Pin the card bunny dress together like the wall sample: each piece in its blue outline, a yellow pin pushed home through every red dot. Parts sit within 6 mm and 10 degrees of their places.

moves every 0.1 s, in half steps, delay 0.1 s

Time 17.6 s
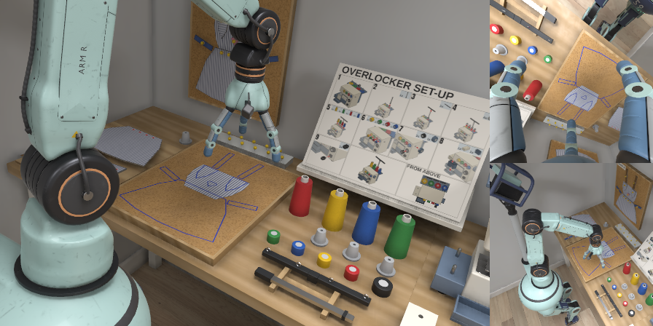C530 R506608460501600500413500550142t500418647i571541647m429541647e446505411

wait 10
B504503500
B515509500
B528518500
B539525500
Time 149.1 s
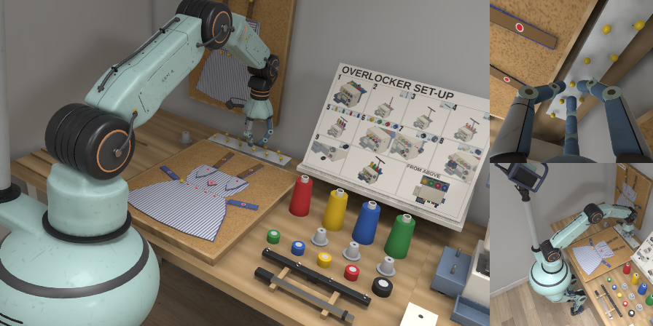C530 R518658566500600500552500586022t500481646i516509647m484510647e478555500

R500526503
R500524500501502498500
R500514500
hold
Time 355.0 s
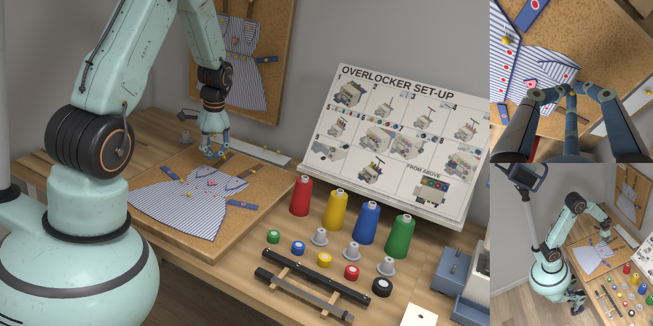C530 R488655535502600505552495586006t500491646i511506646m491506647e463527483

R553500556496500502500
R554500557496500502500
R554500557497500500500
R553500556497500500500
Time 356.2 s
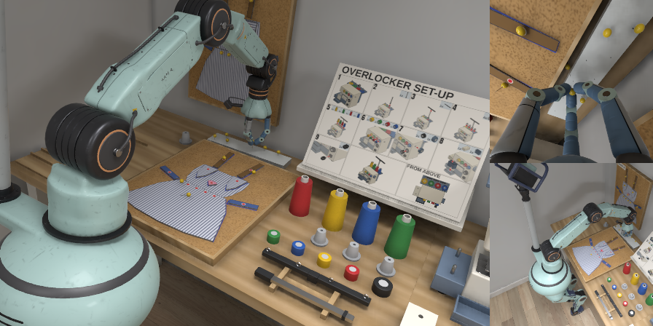C530 R518657566500600499552500586006t500490646i511506646m491506647e478556500

hold
hold
R502500494500510500500
R506500489500522500500
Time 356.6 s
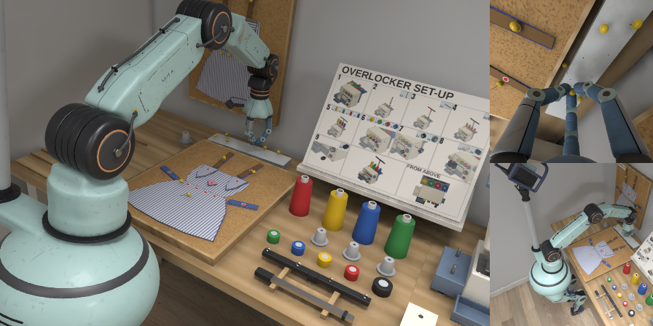C530 R518658566500600500553500585006t500490646i511506646m491506647e478555500

R508502486500530500500
R508502483500534500500
R508502483500536500500
R508502483500538500500
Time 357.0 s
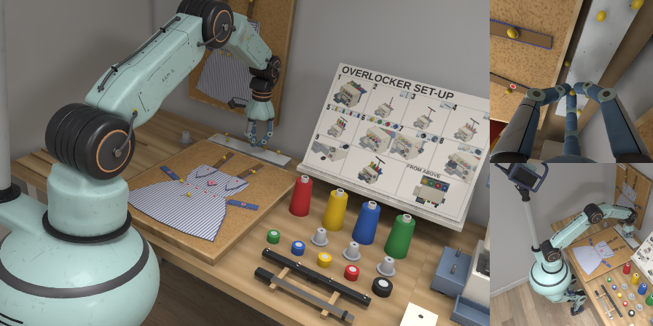C530 R520658563500600500571500571006t500490646i511506646m491506647e479554498

R507504480500536500500
R509504482500536500500
R508506486500532500500
R507510488500526500500
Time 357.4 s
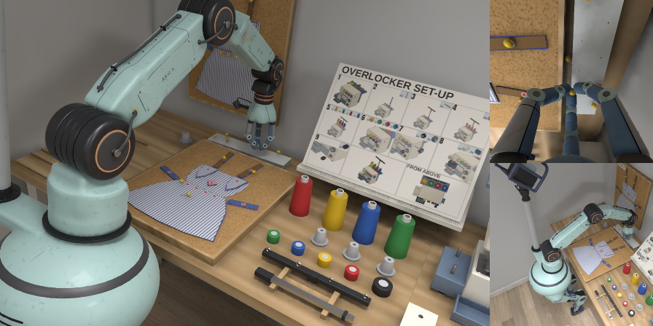C530 R522659559500600500587500548006t500490646i511506646m491506647e480552497

R503518492500514500500
R500522497500504500500
R500516500
hold
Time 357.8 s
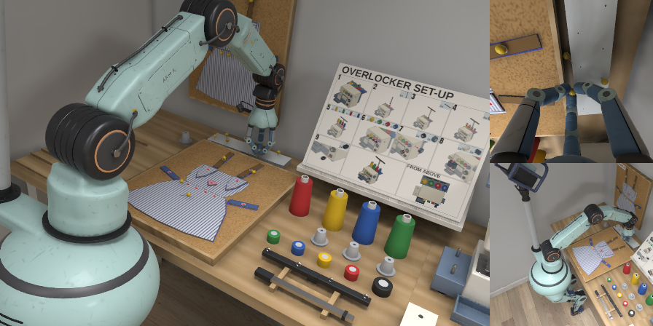C530 R522662558500600500592500540006t500490646i511506646m491506647e481554497

hold
hold
R498500496
R495500494
R495500491
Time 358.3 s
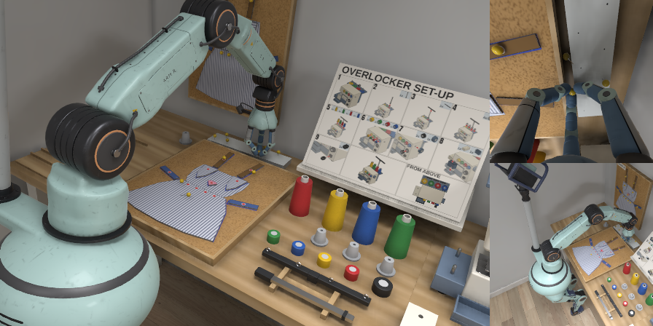C530 R522663557500600500591500540006t500490646i511506646m491506647e481553497

R495500494
R496500495
R496498495
R496498495
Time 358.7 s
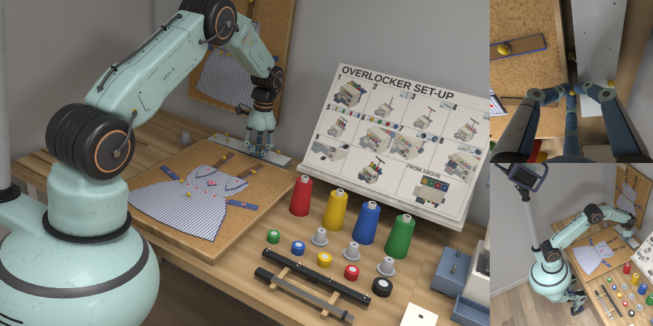C530 R521663556500600500591500540006t500490646i511506646m491506647e480551496

R496500495
Ri484495491m515496492
hold
hold
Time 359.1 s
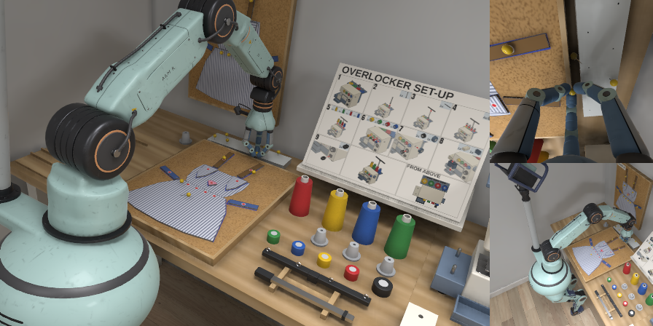C530 R521663555500600500591500540006t500490646i511507646m491506647e480551496

R503490502
R504480508500498500500
R502478514500486500500
R499484522500472500500
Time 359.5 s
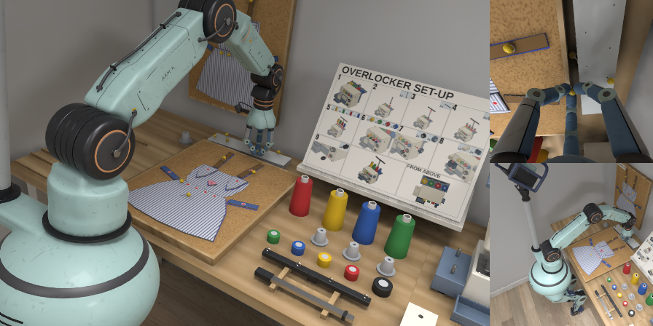C530 R521660556500600500591500542006t500490646i510507646m490506647e480550496

R495492526500458500500
R491498528500448500500
R486502527500446500500
R489502524502450501500
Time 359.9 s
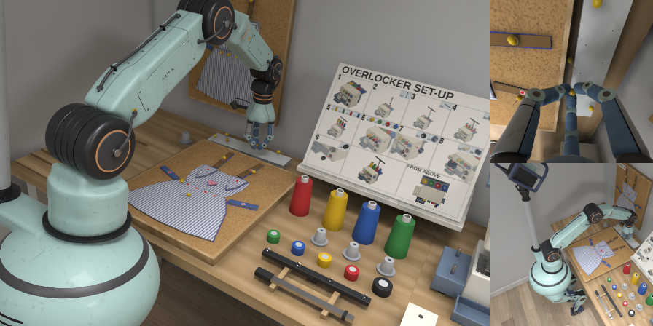C530 R520658562500600500572500569006t500490646i510507646m490506647e479553498

R493508520502462501500
R496512512500476500500
R498508506
hold
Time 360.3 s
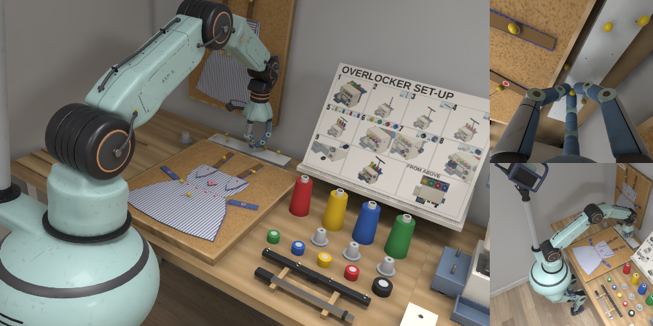C530 R518660566500600500552500585006t500490646i510507646m490506647e478556500

hold
R500492497500512500500
R502486494500528500500
R503490490500546500500
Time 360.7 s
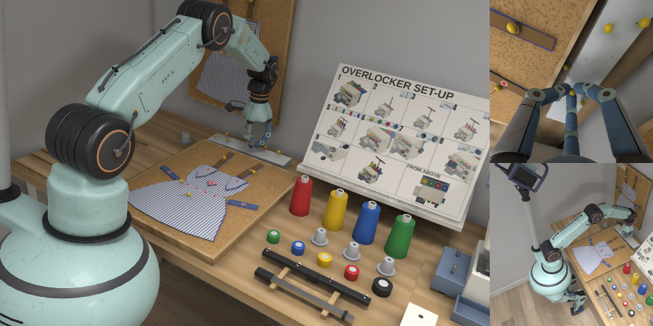C530 R518659565500600500558500582006t500490646i510507646m490506647e478555500

R503496490500560500500
R503500490500566500500
R503502487500568500500
R503500487498566499500
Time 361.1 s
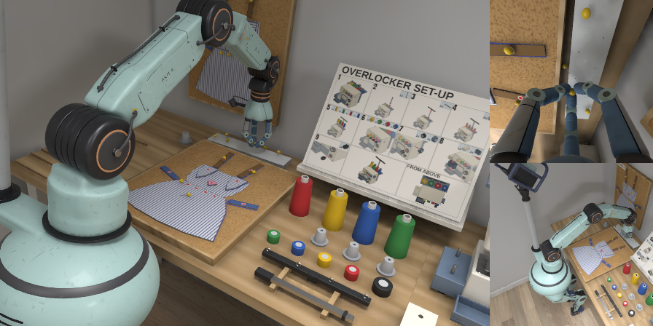C530 R519658563500600500587500549006t500490646i510507646m490506647e479553498

R503500487498566499500
R503502487500566500500
R504502488500566500500
R504504488500558500500
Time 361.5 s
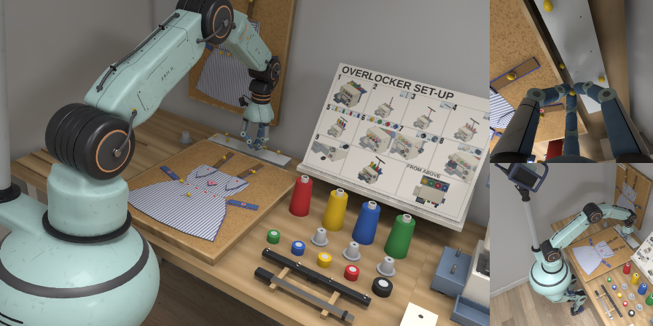C530 R519659560500600500600500500006t500490646i510507646m490506647e479551497

R502510491500546500500
R501518496500526500500
R500522497
R498514496
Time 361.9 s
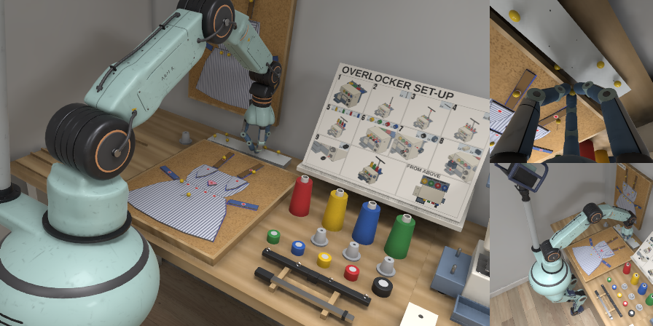C530 R520662558500600500596500472006t500490646i510507646m490506647e480552497

R496504495500500500500
R495500494
R496500492
R496500495
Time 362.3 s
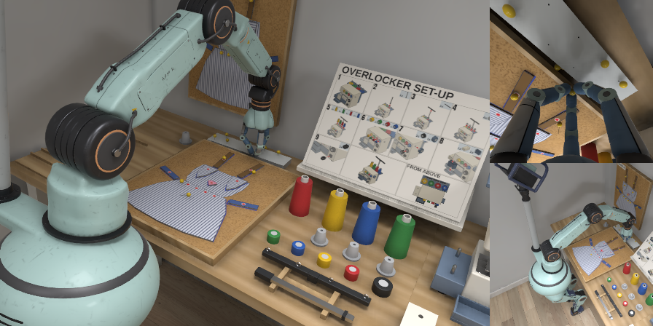C530 R519663557500600500596500472006t500490646i510507646m490506647e479551497

R496500495
R496500495
R498500496
hold
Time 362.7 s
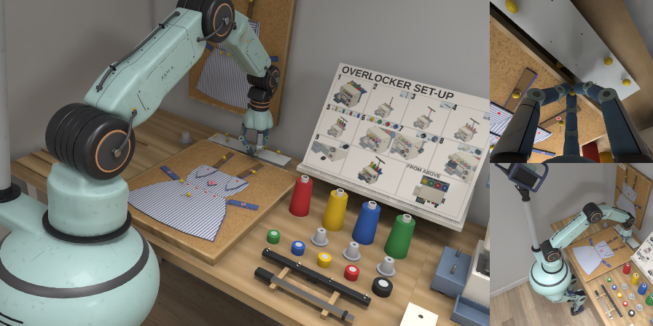C530 R518663556500600500596500472006t500490646i510507646m490506647e479550496

hold
hold
R502488504
R505476509500496500500
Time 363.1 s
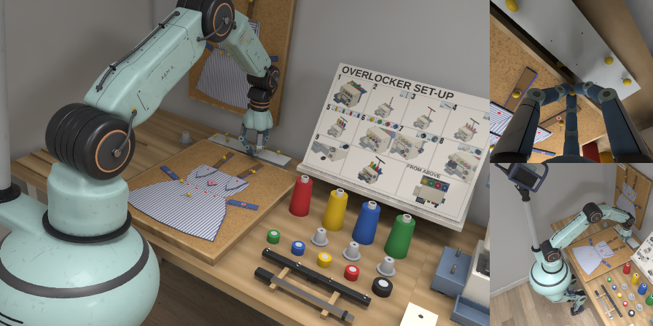C530 R518662556500600500596500472006t500490646i510507646m490506647e479550496

R505478514500478500500
R501486516500456500500
R499494514500442500500
R497500513500438500500
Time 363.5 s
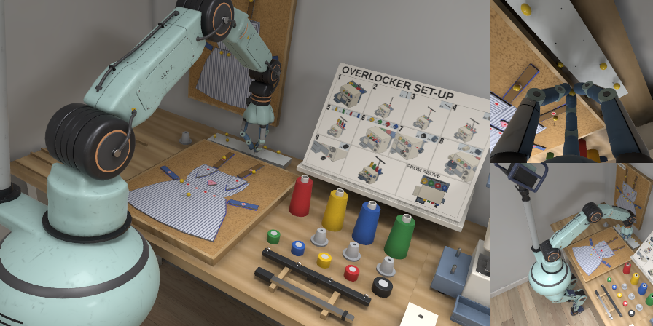C530 R519658559500600500600500494006t500490646i510507646m490506647e478551497

R499502514500434500500
R499502514500434500500
R496500515500434500500
R496500515502434501500
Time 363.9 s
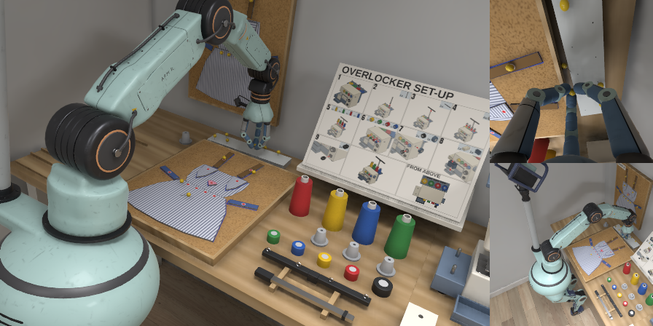C530 R519659562500600500591500542006t500490646i510507646m490506647e478553498

R496502515502434501500
R497504513500436500500
R497508510500450500500
R500510507500468500500
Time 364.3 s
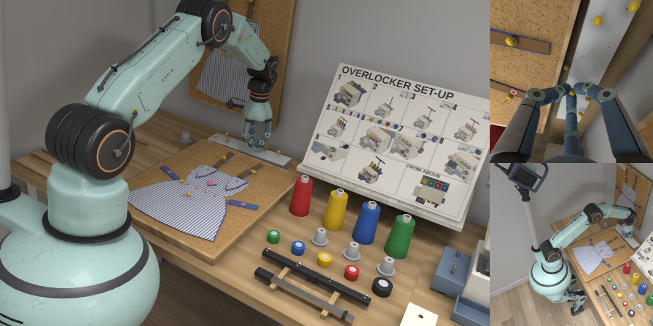C530 R518659565500600500561500579006t500490646i510507646m490506647e478555500

R500506503500484500500
hold
hold
R500504500
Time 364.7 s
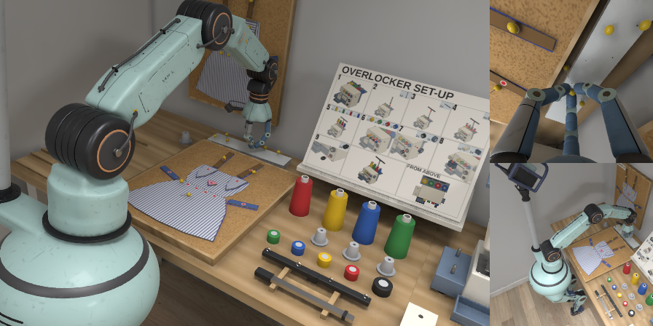C530 R518660566500600500552500586006t500490646i510507646m490506647e478556500

R500506503
R500506503
R500504500
R500502500
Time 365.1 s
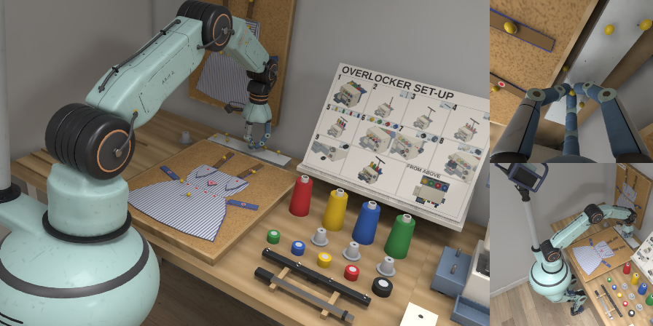C530 R518661566500600500552500585006t500490646i510507646m490506647e478557501

hold
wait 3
R500502500
hold
R500504500
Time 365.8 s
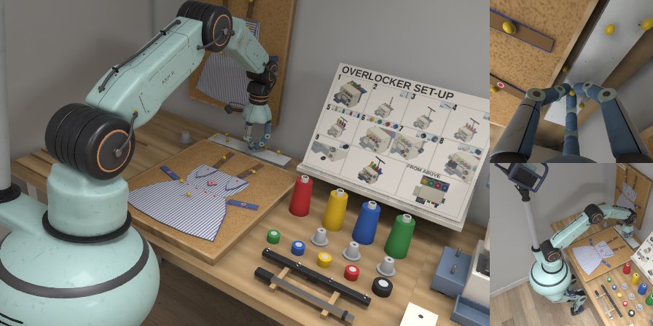C530 R518662566500600500552500585006t500490646i510507646m490506647e478557501

hold
R500504500
hold
R500500500
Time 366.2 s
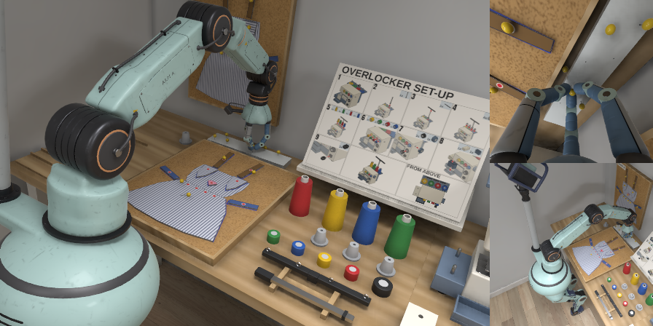C530 R518662566500600500552500585006t500490646i510507646m490506647e478557501

hold
hold
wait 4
R501500498505500504500
R502500497510500507500
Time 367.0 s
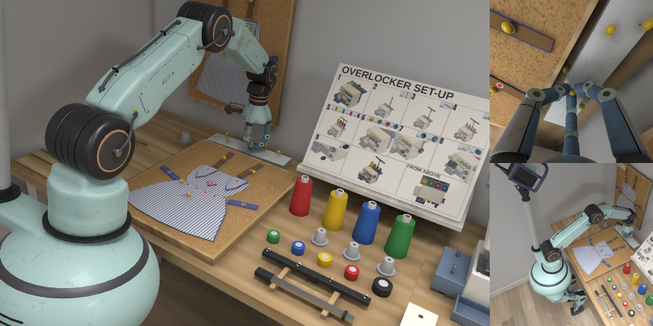C530 R518662566500600500552500585006t500490646i510507646m490506647e479557500

R504500495510500510500
R502500497510500510500
R504502498508500506500
R501502498
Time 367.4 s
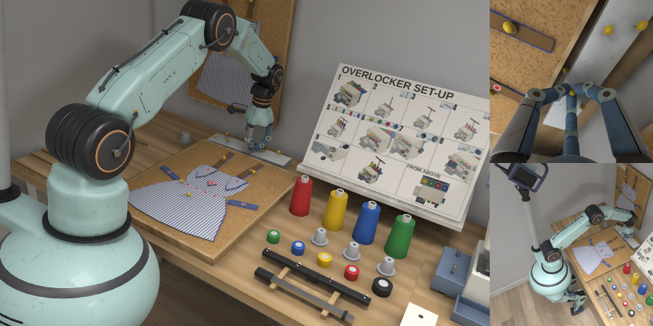C530 R518662566493599508552497585006t500490646i510507646m490506647e481556498

R500504500502500501500
hold
R500502500
hold
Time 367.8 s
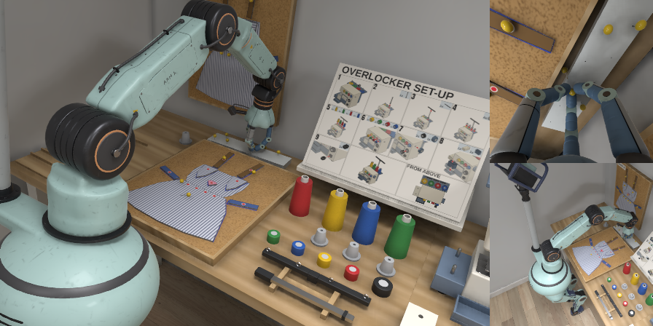C530 R518663565492599509552496585006t500490646i510507646m490506647e481556498

hold
hold
R500502500
R500504500
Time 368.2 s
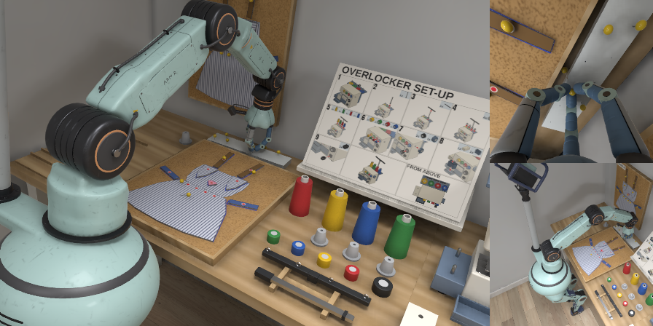C530 R518663565492599509552496585006t500490646i510507646m490506647e481556498

R500506500
hold
R500502500
hold
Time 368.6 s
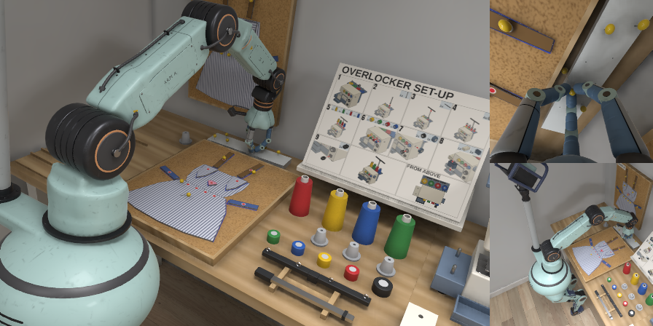C530 R518664565492599509552496585006t500490646i510507646m490506647e481556498

hold
Rt501504498i487495493m513496493
Rt500502499i494498497m506499497
Rt500499500i501500500m499500500
Rt500497500i502501500m498501500
Rt500495500i504502500m496502500
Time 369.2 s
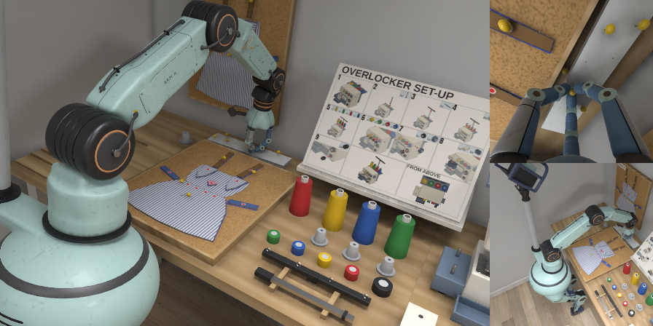C530 R518664565492599509552496585009t500489646i512507647m489506647e481556498

Rt500493500i505503500m495503500
hold
Ri501501500
Rm500501499
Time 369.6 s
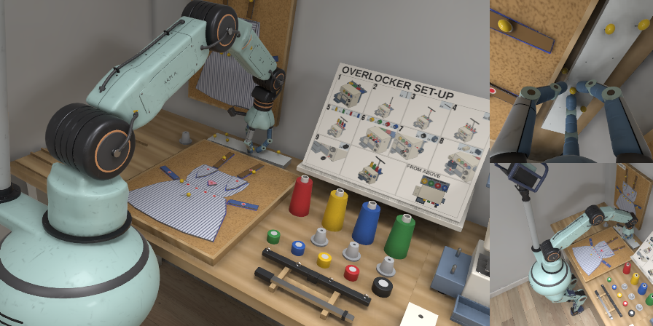C530 R518664565492599509552496585020t500482646i516510646m484509647e481556498

R499498502495500496500i499499500
R498494503490500493500
R498494503489500491500
R498496503489500489500
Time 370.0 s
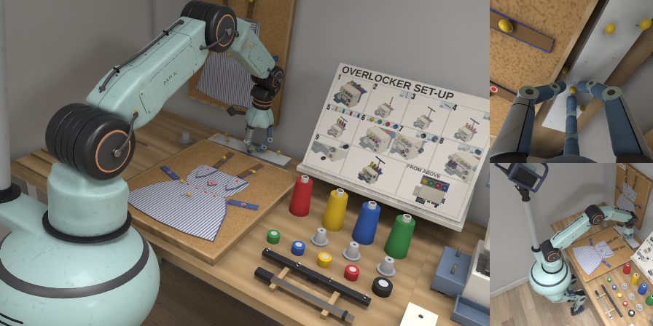C530 R518663566496600504552498585020t500482646i515509646m485509646e480557500

hold
R499502502497500498500
R501504498
hold
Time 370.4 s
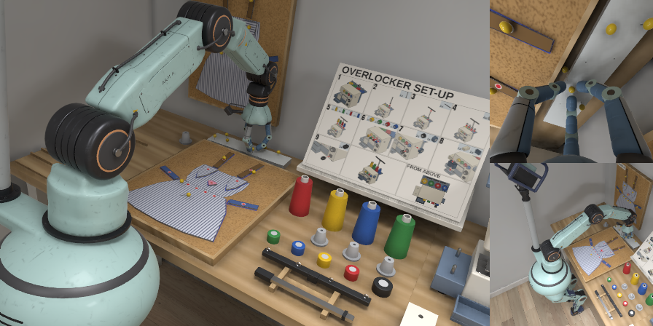C530 R518663566500600500552500585020t500482646i515509646m485509646e479558501

hold
Rt500503500i497498500m502498500
Rt500504500i496498500m503498500
Rt500504500i496498500
Rt500505500i496498500m503498500
